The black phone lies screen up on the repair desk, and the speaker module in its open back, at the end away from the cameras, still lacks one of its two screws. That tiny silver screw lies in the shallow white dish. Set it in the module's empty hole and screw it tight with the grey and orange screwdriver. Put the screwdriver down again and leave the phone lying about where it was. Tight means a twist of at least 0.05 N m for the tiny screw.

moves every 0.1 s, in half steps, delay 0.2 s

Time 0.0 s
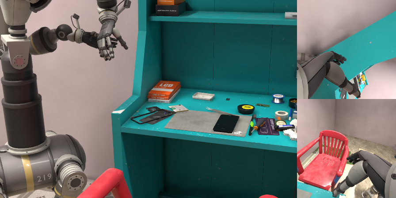C519 R474589630543589486453509412081t513490603i518589604m503590605r489590602l476588586e452496603 L456597724573495432436459435081t513510603i518411604m503411605r489410602l476412586e335613752

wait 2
R500502500503504501500
R498506501508510503500
R497508504513514503500e493502490
R497512508518520504500e492504488
R499512512522526504500e487506484
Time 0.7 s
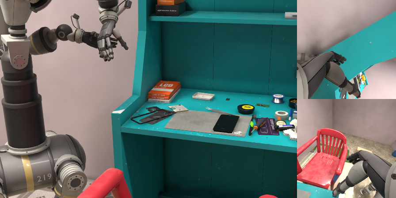C519 R474590630541590488447513416081t513490603i518589604m503590605r489590602l476588586e451497602 L456597724573495432436459435081t513510603i518411604m503411605r489410602l476412586e335613752

R502514517530532505500e484512477
R506514524536538504500e480510474
R509514531542542503500e479514472
R517508541548548502500e476518470
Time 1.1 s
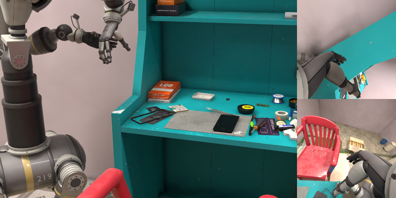C519 R474593634537593499429528436081t513490603i518589604m503590605r489590602l476588586e448499597 L456597724573495432436459435081t513510603i518411604m503411605r489410602l476412586e335613752

R530502550555552501500e476524467
R544494556559556501500e478532466
R559482558563562499500e476534467
R575468558568566497500e478538471
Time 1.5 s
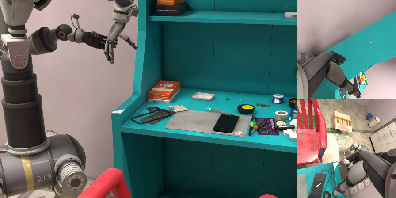C519 R479594644539590518413542475081t513490603i518589604m503590605r489590602l476588586e444502592 L456597724573495432436459435081t513510603i518411604m503411605r489410602l476412586e335613752

R594454553571570493500e478542471
R610440538572574492500e482548473
R623430520573576494500e486550478
R634424499574580496500e491554482
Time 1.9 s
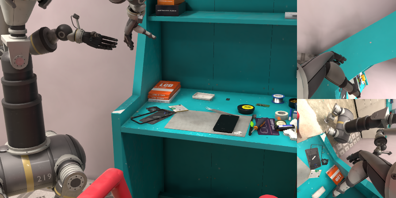C519 R498585656557574537419541543081t513490603i518589604m503590605r489590602l476588586e439510586 L456597724573495432436459435081t513510603i518411604m503411605r489410602l476412586e335613752

R641424473575584497500e493556486
R641426446574584500500
R636436423572584504500
R625452407570584509500
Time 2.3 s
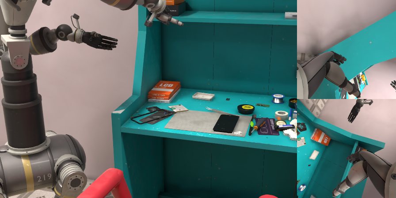C519 R532566650582551526472495596081t513490603i518589604m503590605r489590602l476588586e437525581 L456597724573495432436458435081t513510603i518411604m503411605r489410602l476412586e335613752

R613474395569582516500
R598496389566578520500
R582516393565574525500
R565536404563568531500
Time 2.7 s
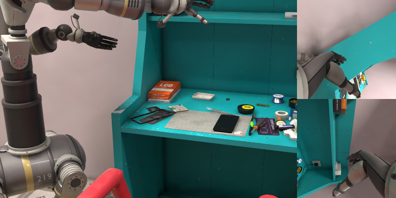C519 R554559630585552503526452584081t513490603i518589604m503590605r489590602l476588586e439534582 L456597724573495432436459435081t513510603i518411604m503411605r489410602l476412586e335613752

R552548422560560534500e526542525
R539560440556554539500
R526568459554546540500
R516568478551540539500
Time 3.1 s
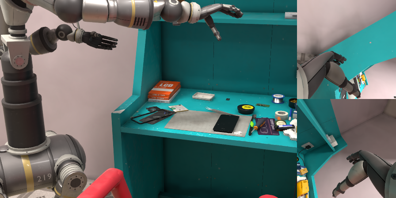C519 R566568610569572493570436532081t513490603i518589604m503590605r489590602l476588586e444544586 L456597724573495432436459435081t513510603i518411604m503411605r489410602l476412586e335613752

R507564496547532539500
R503556510543526536500
R499550521540520534500e525512527
R496542527537516533500e524504526
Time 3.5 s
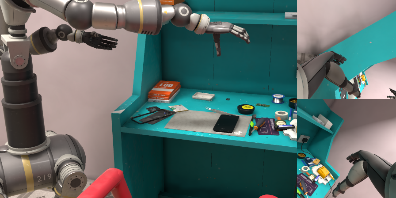C519 R568584607544589509590457488081t513490603i518589604m503590605r489590602l476588586e450550592 L456597724573495432436459435081t513510603i518411604m503411605r489410602l476412586e335613752

R495530530532512528500e521504523
R494524532526508525500e520506521
R495518530522506520500e516504519
R496512527517504516500e512502514
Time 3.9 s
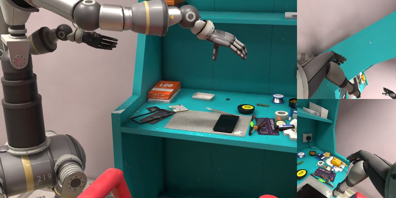C519 R566593615523592531594487469081t513490603i518589604m503590605r489590602l476588586e456552599 L456597724573495432436459435081t513510603i518411604m503411605r489410602l476412586e335613752

R497506520513502512500e510500511
R497504513509502509500
hold
hold
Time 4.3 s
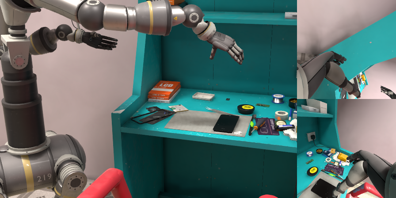C519 R566594619516590540594499466081t513490603i518589604m503590605r489590602l476588586e458553601 L456597724573495432436459435081t513510603i518411604m503411605r489410602l476412586e335613752

R500500500
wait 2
R500504500 L500504500
R500516500e500518500 L500514500e495510478
R500530500e501536497 L500528500499500503500e494524462
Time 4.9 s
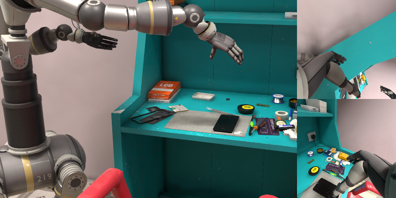C519 R565595620515590541594500466081t513490603i518589604m503590605r489590602l476588586e458553602 L456597724573495432436459435081t513510603i518411604m503411605r489410602l476412586e335613752

R500544500501500502500e502548495 L502540499e494534462
R502550499501500502500e503550492 L503546501e494534467
R502558499498500501500e504554494 L500554500500500500500e493532470
R502554499498500501500e504550491 L500552500e493530474
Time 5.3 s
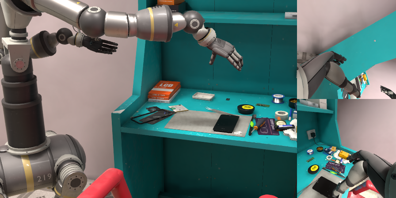C519 R565601620514590541594501466081t513490603i518589604m503590605r489590602l476588586e459560602 L456603724573496432437457435081t513510603i518411604m503411605r489410602l476412586e334617746

R500548500e503542487 L500546500498500501500e496530479
R500542500e502536486 L500542500e497528486
R500542500e503532487 L500542500e495526487
R499540498501500502500e504528487 L500538500e498524487
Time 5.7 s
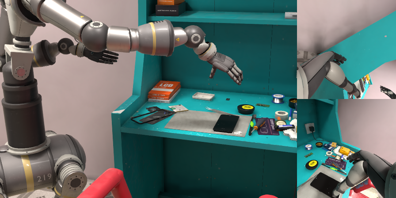C519 R566613619513591540594501466081t513490603i518589604m503590605r489590602l476588586e459570600 L456614724573496432437457435081t513510603i518411604m503411605r489410602l476412586e333624741

R499540498e504524487 L500538500e496522488
R499542498e504520487 L500540500e497520490
R499540498e504514487 L500542500e496518493
R499536498e504504487 L500536500e496518493
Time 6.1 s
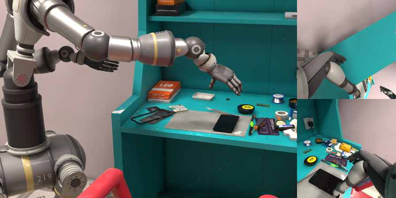C519 R565624619513591540594502466081t513490603i518589604m503590605r489590602l476588586e460578596 L456624724573496432437456435081t513510603i518411604m503411605r489410602l476412586e332630737

R499536498e507492487 L500536500e497516495
R500536500e512478492 L500536500e497514495
R501530502e519462497 L499532498500500500500e498514496
R499532503e527444509 L499536498e496512497
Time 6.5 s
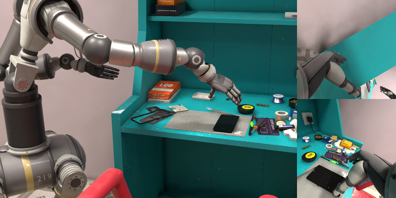C519 R565632619513591540594502466081t513490603i518589604m503590605r489590602l476588586e462576594 L456633724573496432437456435081t513510603i518411604m503411605r489410602l476412586e331634736

R499532503501500497500e529444517 L500534500502500499500e497512499
R501526502e526458520 L500528500501500497500e498508492
R501514497e517472516 L500524500e499504480
R499504498502500499500e505488509 L500516500e501500484
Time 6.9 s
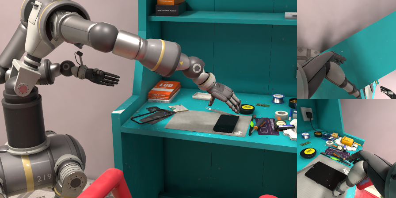C519 R565639620514590540594501466081t513490603i518589604m503590605r489590602l476588586e468566597 L456640724573496432437457435081t513510603i518411604m503411605r489410602l476412586e331636735

R499496498e498498501
R499494498501500497500e496502497
hold
hold
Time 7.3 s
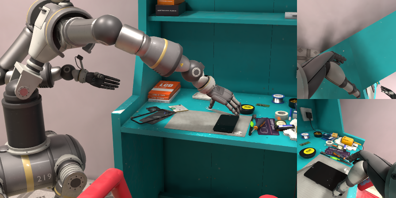C519 R566639620515590541594500466081t513490603i518589604m503590605r489590602l476588586e469564598 L456642724573496432437458435081t513510603i518411604m503411605r489410602l476412586e331636733

hold
hold
Ri499500500m500490501r500495501l500499500
Ri497500500m500463490r500472498l501485506
Ri496500500m501450470r501448478l504459500
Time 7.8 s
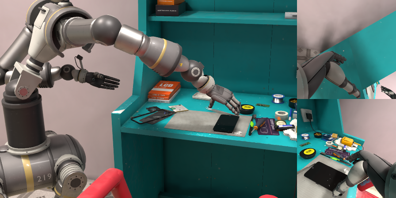C519 R565639620515590542594500466081t513490603i518589604m503590605r489590602l476588586e468564597 L456643724573496432437457435081t513510603i518411604m503411605r489410602l476412586e331636733

Ri496500500m502461461r502452460l506447479
Rm502481469r501472457l504461462
Rr501492475l502484466
Rm500498494r501499489
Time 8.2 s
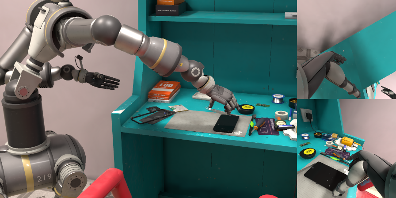C519 R565639620515590541594500466063t513490603i514589604m504541580r491541584l480549587e468564597 L456643724573496432437457435081t513510603i518411604m503411605r489410602l476412586e331636733

Rm500500496r500500496l500500494
R498512501m500500497l500500496
R498532501l500500498
R499548498499502503500l501500499
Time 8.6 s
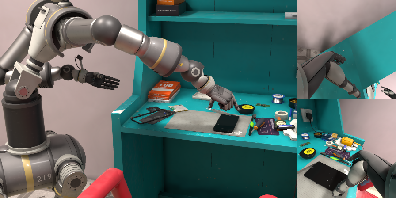C519 R565640620515590541594500466060t513489603i513588604m505536564r492534557l482533553e468564597 L456643724573496432437457435081t513510603i518411604m503411605r489410602l476412586e331636733

R499554498
R499542498
R499522498
hold
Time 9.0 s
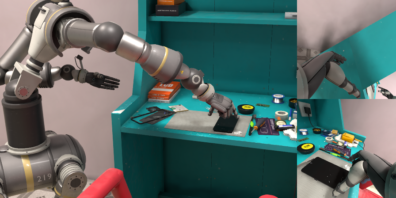C519 R565650619514590541594501465060t513489603i513588604m505536563r491534556l482533551e470572597 L456643724573496432437457435081t513510603i518411604m503411605r489410602l476412586e331636733

hold
hold
R500512500
R503522501
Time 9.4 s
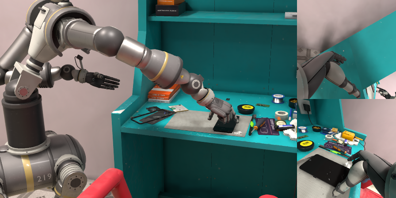C519 R565651619515590541594501465060t513489603i513588604m505536563r491534556l482533551e470573597 L456643724573496432437457435081t513510603i518411604m503411605r489410602l476412586e331636733

R503532501500498500500
R500534500
R500528500
R500516500
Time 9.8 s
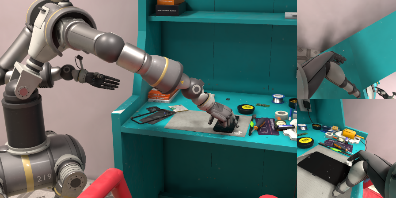C519 R565656619514590541594501466060t513489603i513588604m505536563r491534556l482533551e470578597 L456643724573496432437457435081t513510603i518411604m503411605r489410602l476412586e331636733

R500506500
hold
R500502500
hold
Rt500502501i500498501
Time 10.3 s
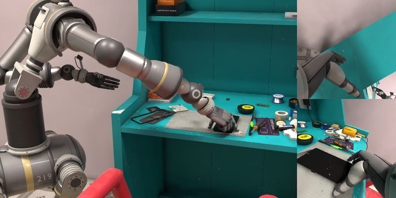C519 R565659619514590541594501466060t513489603i513588604m505536563r491534556l482533551e470582597 L456643724573496432437457435081t513510603i518411604m503411605r489410602l476412586e331636733

Rt500505501i500495501
hold
Rt500505501i500495501
Ri500493501
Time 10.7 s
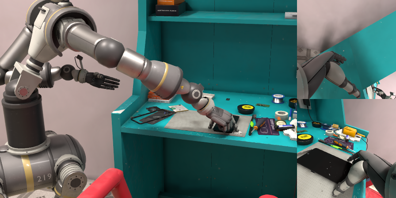C519 R565659619514590541594500466058t513491604i513586605m505536563r491534556l482533551e470582597 L456643724573496432437457435081t513510603i518411604m503411605r489410602l476412586e331636733

hold
hold
Rt500501500i500495500
Rt500502500
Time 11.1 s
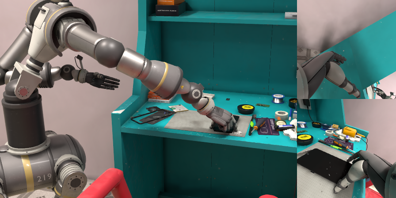C519 R565659619515590541594500466051t513495605i513582605m505536563r491534556l482533551e470582597 L456643724573496432437457435081t513510603i518411604m503411605r489410602l476412586e331636733

Ri499494500
Rt499503500i499493500
Rt499505500i499498500
Rt500501500i500497500
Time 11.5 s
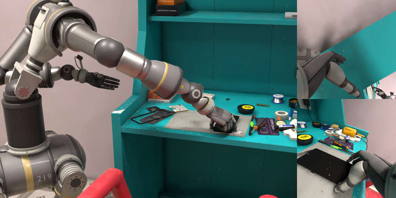C519 R565659619515590541594500466049t513496604i513579605m505536563r491534556l482533551e470582597 L456643724573496432437457435081t513510603i518411604m503411605r489410602l476412586e331636733

Rt500507501i500491501m500500499r500500499l500500499
Rt500513502i500485501m500500497r500500497l500500498
Rt500517502i500481501l501500498
Rm500500497l501500498
Rt500517501i501482500m500500497r500500498l501500498
Rr500500498
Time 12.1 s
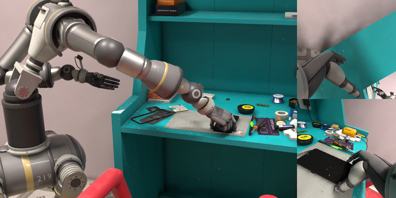C519 R565659619515590541594500466047t513498605i513578605m505537560r491534554l482533549e470582597 L456643724573496432437457435081t513510603i518411604m503411605r489410602l476412586e331636733

Rm500500497r500500498l500500498
hold
Rm500500497r500500498l500500498
R497502495
R494502488
R491500478500502500500m500501498r500501498l500501498
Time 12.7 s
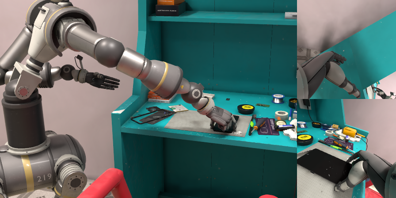C519 R565659619515590541594500466047t513498605i514578605m505537555r492533550l482533545e470581597 L456643724573496432437457435081t513510603i518411604m503411605r489410602l476412586e331636733

R485500472500504500500
R481500476500508500500
R476500483498514501500
R471500488499516503500r500501499l500501499
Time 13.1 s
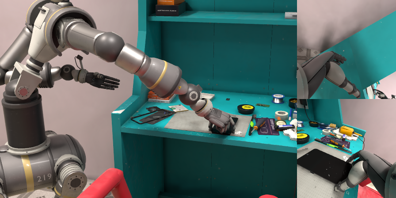C519 R563659614516590541593500464047t513498605i514577605m505538553r492534548l482534544e470577597 L456643724573496432437457435081t513510603i518411604m503411605r489410602l476412586e331636733

R469498491501520502500
R467498492502524499500
R464500491501526497500
R458500488500530500500
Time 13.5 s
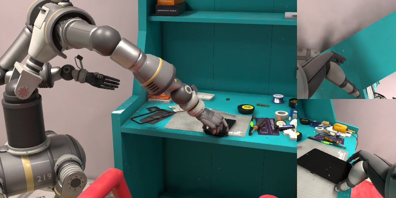C519 R556659611521590538586501450047t512498605i513577605m505538553r492535547l482535543e465571595 L456643724573496432437457435081t513510603i518411604m503411605r489410602l476412586e331637733

R453498488500532500500
R451498487500534500500
R453500488500532500500e476490492
R459502490500530500500
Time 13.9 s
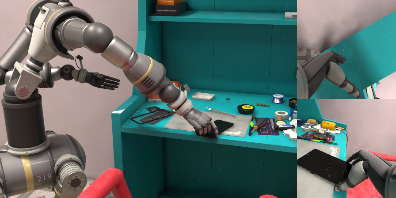C519 R546658609530590531572500431047t512498605i513577605m505538553r492535547l482535543e460568593 L456643724573496432437457435081t513510603i518411604m503411605r489410602l476412586e331637733

R467502492500524500500
R478504493499514503500
R491502496501506502500
R497502499500502500500
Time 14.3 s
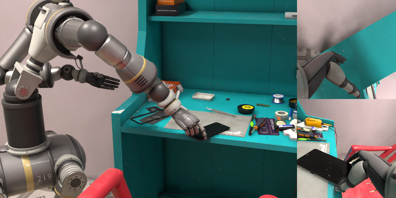C519 R539659607535590526559500419047t512498605i513577605m505538553r492535547l482535543e457567592 L456643724573496432437457435081t513510603i518411604m503411605r489410602l476412586e331637733

hold
Rt502517501i500483500r500501499
hold
hold
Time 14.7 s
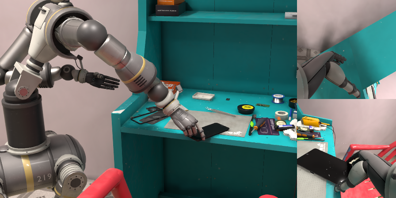C519 R539659606535590525558500419047t513498605i513577605m505538553r492535547l482535543e457567592 L456643724573496432437457435081t513510603i518411604m503411605r489410602l476412586e331637733

Rt501514501i501486500
Rt500505501i500495501
Rt499500500i500501500
Rt500499500
Ri500501500
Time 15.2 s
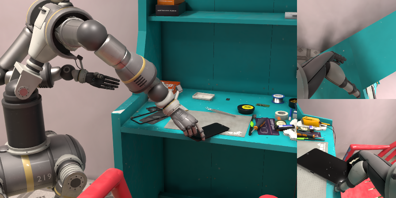C519 R539659606535590525558500419048t513497605i512578605m505538553r492536547l482535543e457567592 L456643724573496432437457435081t513510603i518411604m503411605r489410602l476412586e331637733

Rt500499500
Rt500498500i500502500
Rt500495499i500507500m500499502r500499502l500500501
Rt500495499i500509499m500500505r500499503l500499503
Rm500500506r500497504l501498504
Rm500500505r500499505l501499505
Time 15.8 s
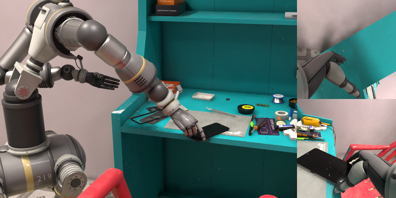C519 R539659606535590525558500419054t513493604i512582605m505537553r492536547l482535543e457567592 L456643724573496432437457435081t513510603i518411604m503411605r489410602l476412586e331637733

Rm500500505l500500503
Rt500499500r500500503l500500502
Rl500500501
Rm500500501r500500502l500500501
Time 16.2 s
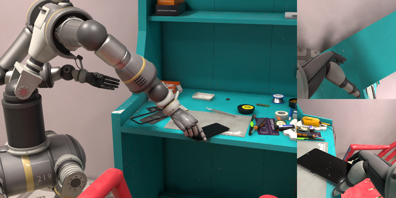C519 R539659606535590525558500419060t513490603i512587604m505537560r492534553l482533548e457567592 L456643724573496432437457435081t513510603i518411604m503411605r489410602l476412586e331637733

Rl500500501
Rl500500501
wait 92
R500492500
R502482504
R506472517500496500500
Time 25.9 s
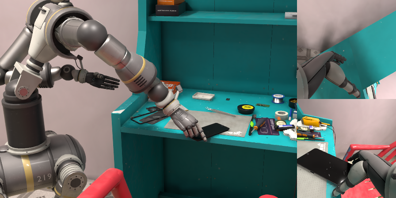C519 R539659606535590525558500419060t513489603i512587604m505537562r492534555l482533550e457567592 L456643724573496432437457435081t513510603i518411604m503411605r489410602l476412586e331637733

R511468535500492500500
R521470559500486500500
R530474581500480500500
R536480596500476500500
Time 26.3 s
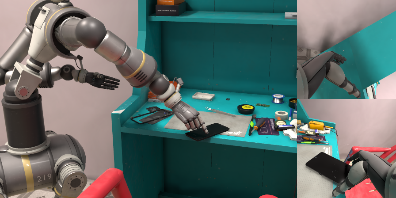C519 R541653612534590527562500421060t513489603i512587604m505537562r492534555l482533550e456564592 L456643724573496432437457435081t513510603i518411604m503411605r489410602l476412586e331637733

R535482603500476500500
R535482603500476500500
R537482602500474500500
R536484601500472500500
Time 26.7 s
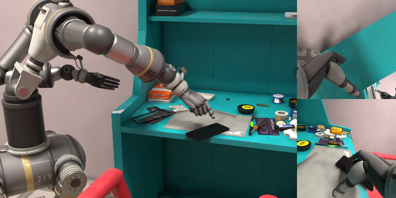C519 R548648633529590532574500433060t513489603i512587604m505537562r492534555l482533550e461570593 L456643724573496432437457435081t513510603i518411604m503411605r489410602l476412586e331637733

R533486595500468500500
R528490585500460500500
R520496575502450499500
R517500568501444497500
